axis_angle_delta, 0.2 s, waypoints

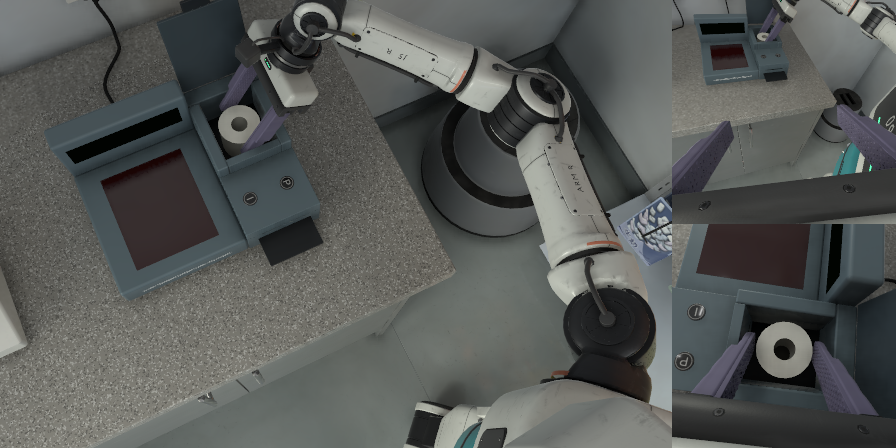R 579 -424 86, 35 35 -87, 71 -71 0, 70. L 270 73 328, 30 -76 -58, -82 -51 25, 128. Camera 330 -22 1059, 6 -30 -95, -94 -33 5

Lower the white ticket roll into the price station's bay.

right position: 0.0 0.0 0.3; rotation: -0.94 -0.35 0.00 0.1; gripper: 7.7
